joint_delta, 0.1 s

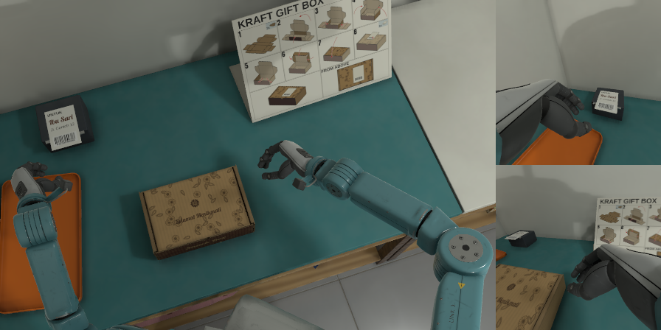R joints 86 14 -102 75 86 -20 53, 545 107 139, -26 61 -74, 92 38 -1, 12, tips 15 33 124, 21 60 125, 4 61 125. L joints 2 27 44 119 20 -78 54, 412 584 179, 55 -9 -83, -30 -95 -10, 27, tips 15 -25 125, 21 -68 125, 4 -68 125. Torso joints 306. Base. Camera 66 48 1338, 37 8 -93, 21 -98 0

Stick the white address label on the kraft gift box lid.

R500501500501499500501500t500500500i500500500m500500500 L468477476506458598464499t500500500i500501500m500500500 B500500500
